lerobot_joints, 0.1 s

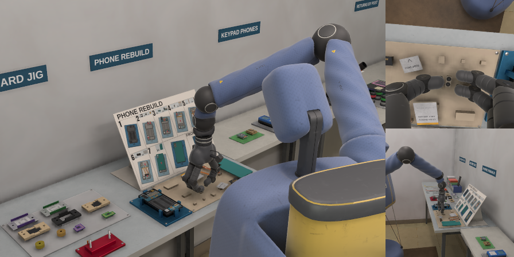R joints 123 20 -127 108 -57 22 61, 734 -61 29, 0 0 -100, -38 92 0, 19, tips 0 -22 158, 15 20 160, -15 20 160. Torso joints 464. Base. Camera -699 555 935, 85 -34 -40, -37 -93 1
{"j1.pos": 123.2, "j2.pos": 20.0, "j3.pos": -127.3, "j4.pos": 107.6, "j5.pos": -57.4, "j6.pos": 22.1, "j7.pos": 61.2, "grip.pos": 13, "thumb_x.pos": 0.0, "thumb_y.pos": -21.7, "thumb_z.pos": 158.4, "index_x.pos": 15.2, "index_y.pos": 20.3, "index_z.pos": 159.7, "middle_x.pos": -15.2, "middle_y.pos": 20.2, "middle_z.pos": 159.9, "t1.pos": 463.6, "forward.pos": 0.0, "left.pos": 0.0, "turn_left.pos": 0.0}

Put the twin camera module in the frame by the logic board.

{"j1.pos": 122.6, "j2.pos": 19.9, "j3.pos": -127.5, "j4.pos": 107.7, "j5.pos": -57.3, "j6.pos": 21.4, "j7.pos": 60.5, "grip.pos": 13, "thumb_x.pos": 0.0, "thumb_y.pos": -21.4, "thumb_z.pos": 157.7, "index_x.pos": 15.2, "index_y.pos": 20.4, "index_z.pos": 159.6, "middle_x.pos": -15.2, "middle_y.pos": 20.5, "middle_z.pos": 160.0, "t1.pos": 463.7, "forward.pos": 0.0, "left.pos": 0.0, "turn_left.pos": 0.0}
